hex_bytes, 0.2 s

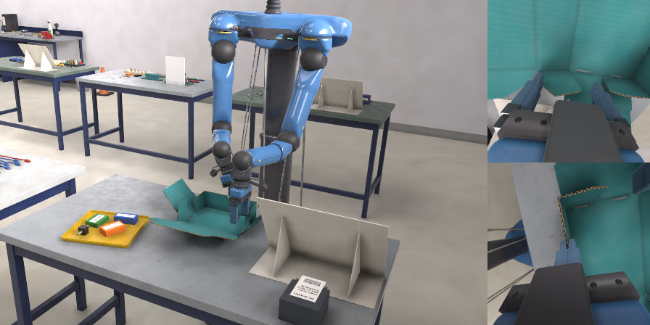R 8 824 1807, 35 92 -16, -42 0 -91, 3. L 14 810 1627, -1 100 -2, 43 3 90, 88. Base. Camera 894, 1 34 94, 100 -4 0

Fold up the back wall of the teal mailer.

800800800800800800FFD8098EE7B380080080015D800800800
